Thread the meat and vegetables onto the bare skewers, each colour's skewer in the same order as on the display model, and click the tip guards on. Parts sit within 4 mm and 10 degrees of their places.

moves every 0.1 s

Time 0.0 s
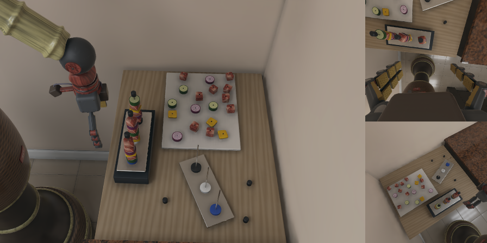C554 R446710400499600500513500401132e361578406

R499499499
B502500500
B506502500
B511503500
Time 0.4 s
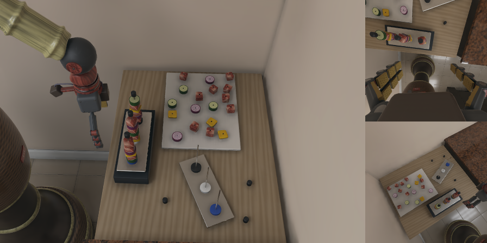C554 R447710401499600500513500401132e363578406

R500499501 B517505500
B523506500
B528508500
B532509500
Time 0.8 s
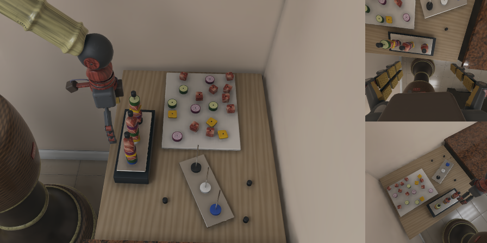C554 R457710405499600500513500401132e372579410

B536510500
B538511501
B540511501
B541511500
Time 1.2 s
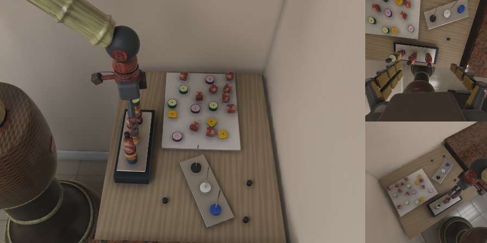C554 R473710412499600500513500401132e386578416

B542511500
B541511500
B539511500
B536510500
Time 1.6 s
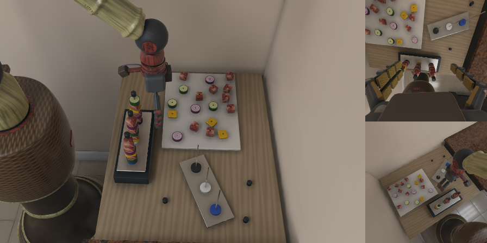C554 R487710418499600500513500401132e402578423

B533509500
B529508500
B524507500
B518505501
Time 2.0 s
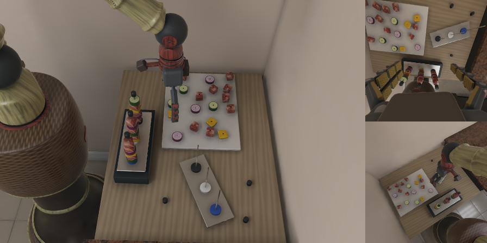C554 R500710423499600500513500401132e414578428

B513503501
R498498499 B507502500
hold
hold
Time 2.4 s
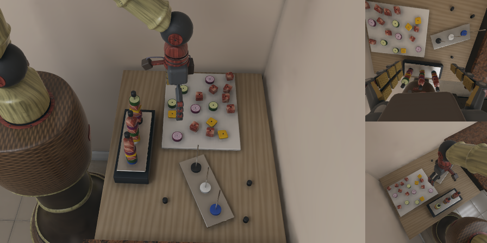C554 R502710424499600500513500401132e417578429

hold
hold
hold
R508506503
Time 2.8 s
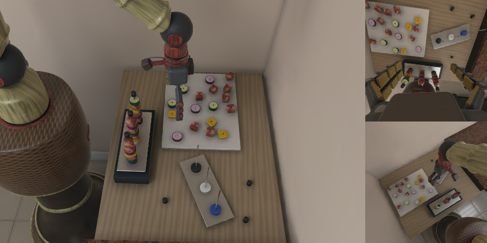C554 R502710424499600500513500401132e417578429

R516513506500500500460
R524525508500500500460
R529533510500500500460
R531538511500499499500
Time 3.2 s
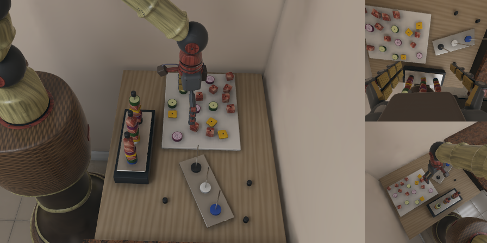C554 R513722428498600499513500401128e430585430

R531539511500498498460
R530539511501498498460
R530539511501498499460
R530539511501498499460
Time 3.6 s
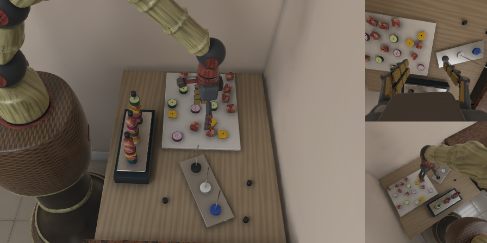C554 R527739433498600500516500401095e447597432

R531540511500498498460
R531540510500499498460
R530539510500499498466
R527536510
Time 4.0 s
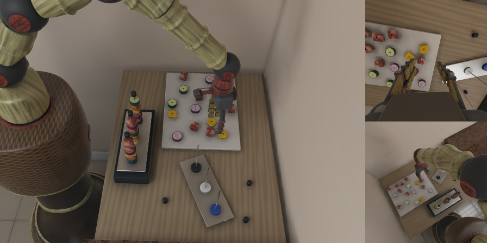C554 R540756438499600500518500402058e462612435

R523531508
R517523506
R510515503
R504506501
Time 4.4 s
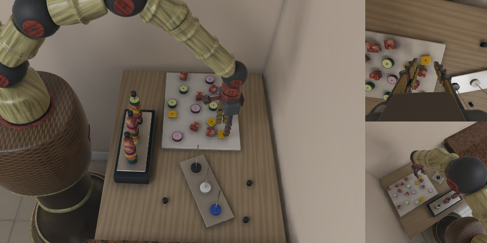C554 R546766440499600500518500402047e470623436

hold
R499498499
hold
hold
hold
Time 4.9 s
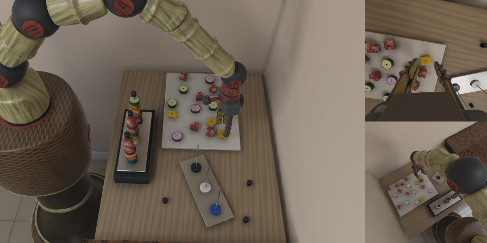C554 R546766440500600500518500402047e470623436

R499498499
R499497499
hold
hold
hold
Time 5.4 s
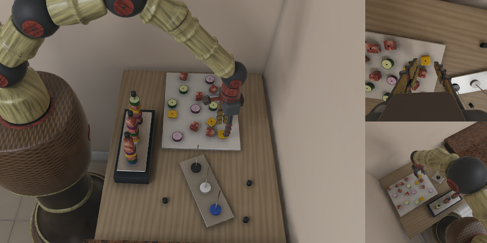C554 R547766440500600500518500402047e470623436

R499509500500498500500
R499519501501497500500
R498524501
R499519500500499500485
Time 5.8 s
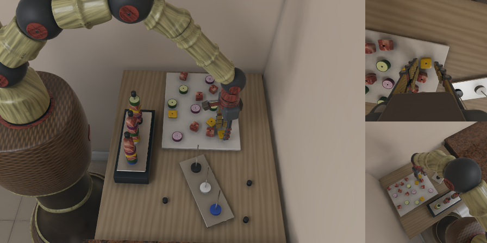C554 R547774441500600501520501402047e472628436

R499511499
hold
R499498500
hold
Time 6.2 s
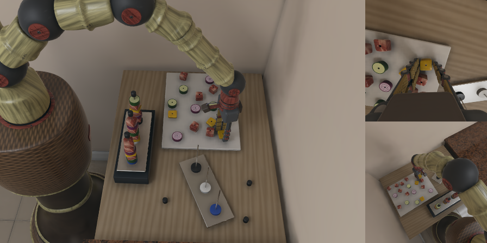C554 R546776441500600500521500402039e473630436

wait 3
R499499499
hold
hold
R499487498
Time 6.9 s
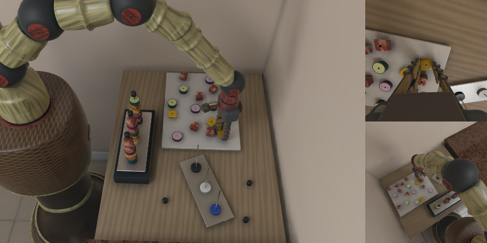C554 R546776441500600500521500402034e473630437

R498473496
R497458491
R493452486
R492449481500499500500
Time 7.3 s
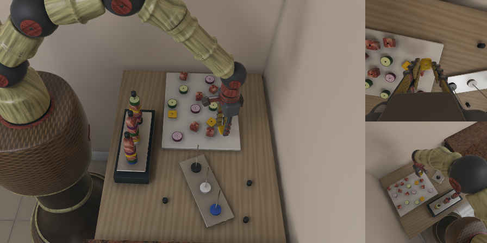C554 R545762437500600500521500402034e468619434

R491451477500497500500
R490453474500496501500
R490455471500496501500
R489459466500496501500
